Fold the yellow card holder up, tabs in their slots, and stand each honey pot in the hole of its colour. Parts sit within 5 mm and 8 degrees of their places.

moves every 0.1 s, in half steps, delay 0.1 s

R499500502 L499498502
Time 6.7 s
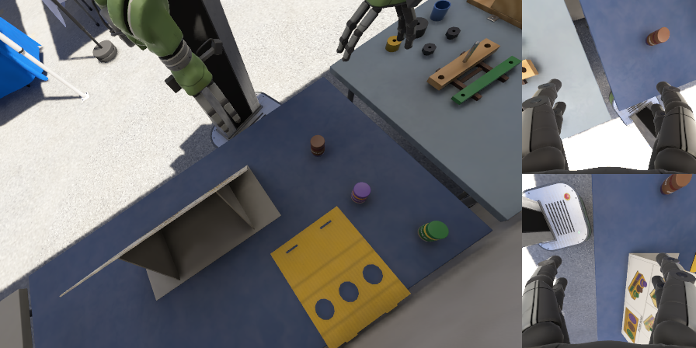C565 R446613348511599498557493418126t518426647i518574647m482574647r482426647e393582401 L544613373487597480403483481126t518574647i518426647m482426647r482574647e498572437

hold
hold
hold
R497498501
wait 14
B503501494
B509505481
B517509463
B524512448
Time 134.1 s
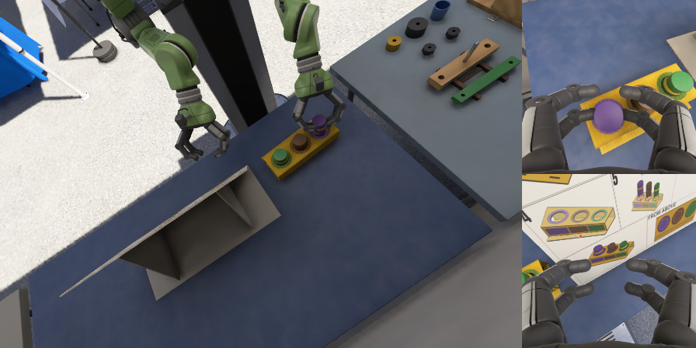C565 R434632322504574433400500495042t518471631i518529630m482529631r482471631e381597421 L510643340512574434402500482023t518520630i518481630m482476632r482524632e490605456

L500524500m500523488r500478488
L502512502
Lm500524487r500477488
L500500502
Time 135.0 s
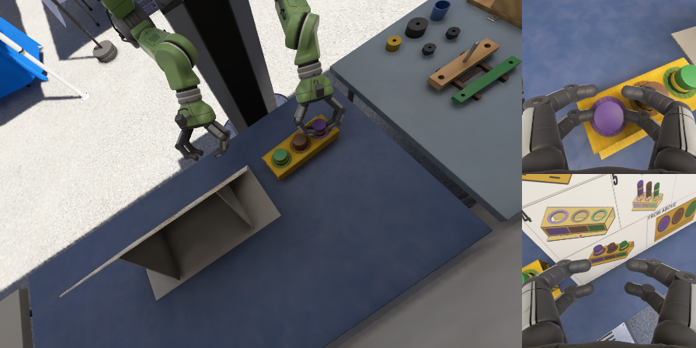C565 R434632322504574433400500495042t518471631i518529630m482529631r482471631e381597421 L510647340512574434402500482032t518524631i518477630m482476630r482524630e490606457

Lm500506500r500494500
Lm500505500r500495500
Lm500503501r500497501
Lm500501501r500499501
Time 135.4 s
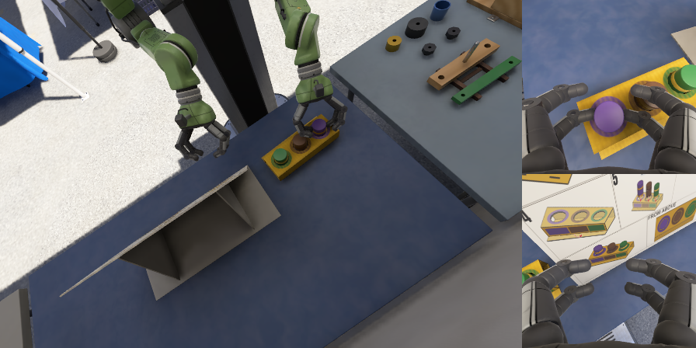C565 R434632322504574433400500495042t518471631i518529630m482529631r482471631e381597421 L510647340512574434402500482053t518535634i518465634m482475631r482525631e490606457

Lt500499499m500499501r500500501
Lm500498501r500502501
Lm500496502r500503502
Lm500495502r500505502
Lm500493501r500506501
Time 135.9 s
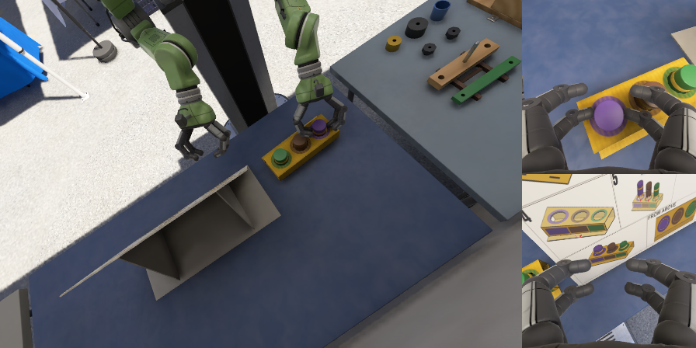C565 R434632322504574433400500495042t518471631i518529630m482529631r482471631e381597421 L510647340512574434402500482053t518534634i518465634m482472634r482528634e490606457

L500500500r500506500
L500496502m500496500
L498482510
L497464518r500501500
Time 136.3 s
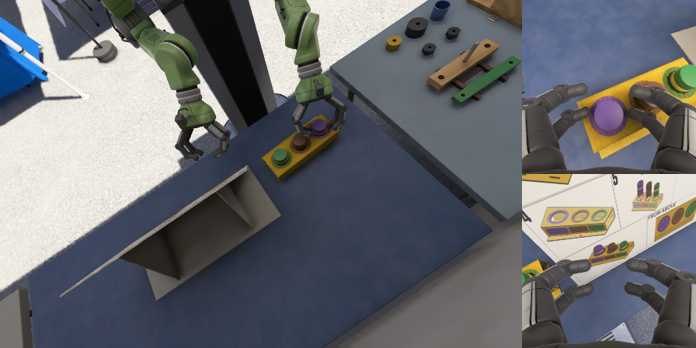C565 R434632322504574433400500495042t518471631i518529630m482529631r482471631e381597421 L510646340512574434402500482052t518534634i518465634m482466634r482534634e490606457

L496448522t500501501
L494440521t500503504i500497504m500497504r500503504
Re500498500 L491428515t500507510i500492511m500491511r500509511e502494500
L491422506t500511512i500490512m500489512r500511512e504500487
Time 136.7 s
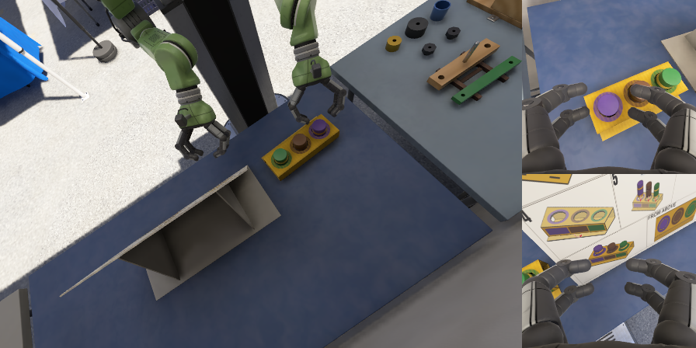C565 R434632322504574433400500495042t518471631i518529630m482529631r482471631e381597421 L509635345512574434402500482057t518536636i518463637m482464636r482537636e489603460

L490420500i500493508m500492508e506496479
L492428499e507492475
L494446499
L496468497
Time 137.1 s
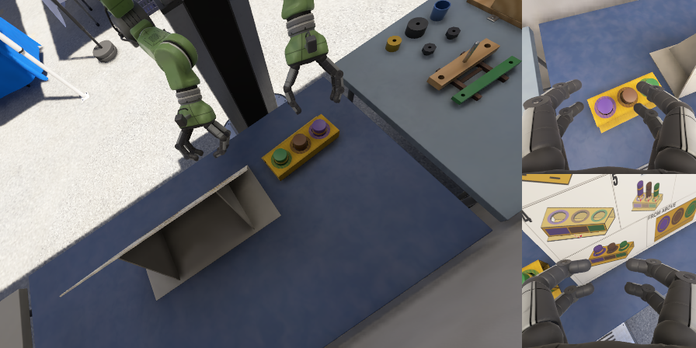C565 R434632322504574433400500495042t518471631i518529630m482529631r482471631e381596421 L507620345512574434402500482075t518546647i518454647m482454647r482547647e490602457

L498486500
hold
hold
hold
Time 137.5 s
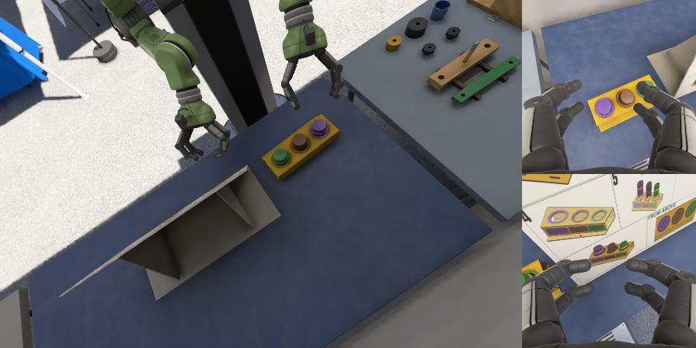C565 R434632322504574433400500495042t518471631i518529630m482529631r482471631e381596421 L507615345512574434402500482076t518546647i518454647m482454647r482546647e491601456

hold
hold
hold
hold
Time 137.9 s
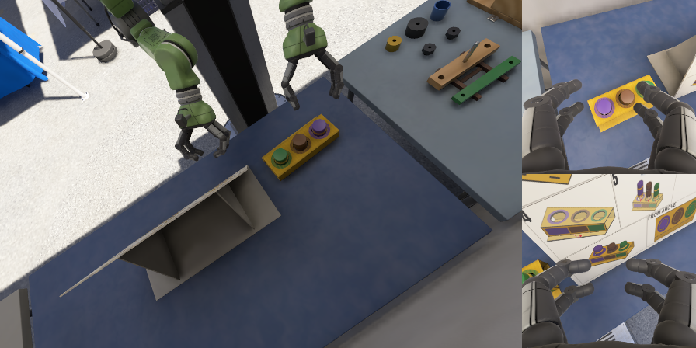C565 R434632322504574433400500495042t518471631i518529630m482529631r482471631e381596421 L507615345512574434402500482075t518546647i518454647m482454647r482546647e491601456

hold
hold
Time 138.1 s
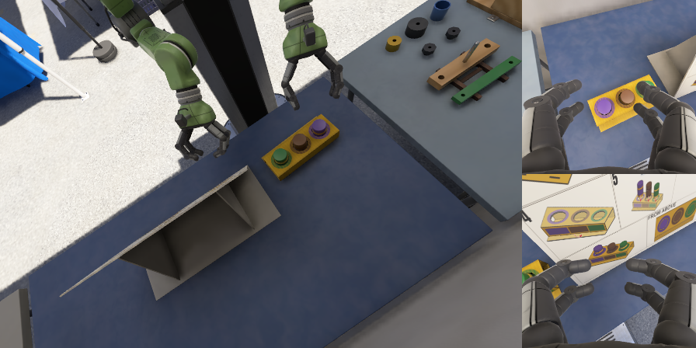C565 R434632322504574433400500495042t518471631i518529630m482529631r482471631e381596421 L507616345512574434402500482075t518546647i518454647m482454647r482546647e491601456

L500500500
done
